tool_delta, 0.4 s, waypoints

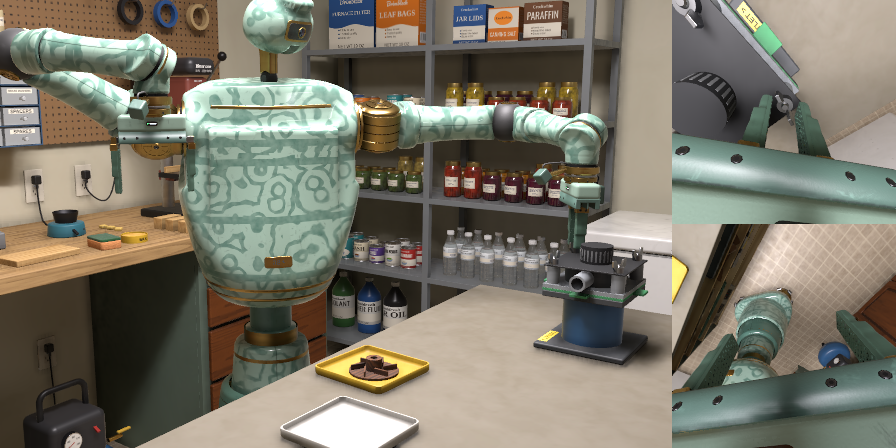R -314 161 1288, 0 100 0, -98 0 -22, 110. L 483 302 1482, -1 100 0, 1 0 100, 27. Base. Camera 493, 0 18 98, 100 0 0

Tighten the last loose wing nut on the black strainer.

R500500500 L514496473500500497500 B500500500
